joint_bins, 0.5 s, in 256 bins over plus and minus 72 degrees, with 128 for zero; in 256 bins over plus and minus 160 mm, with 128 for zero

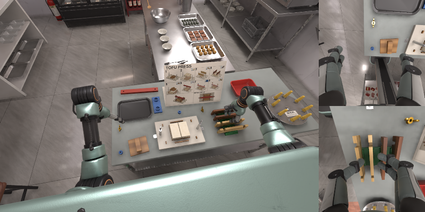R joints 7 36 71 37 -82 -11, 433 -501 932, 0 1 -100, 100 0 0, 30, tips 0 -26 145, 12 21 146, -12 21 146. L joints 9 -10 107 -10 -115 87, 448 194 1056, 0 0 -100, 0 -100 0, 126, tips 0 75 145, 12 -74 147, -12 -74 147. Torso joints 942. Base. Camera 121 -14 1689, 52 -9 -85, -17 -99 0

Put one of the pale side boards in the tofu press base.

136 128 105 129 138 114 54 128 130 128 128 128 129 128 129 128 128 128 128 128 128 128 255 128 128 128 128 128 128 128 128 128 128 128 128 128
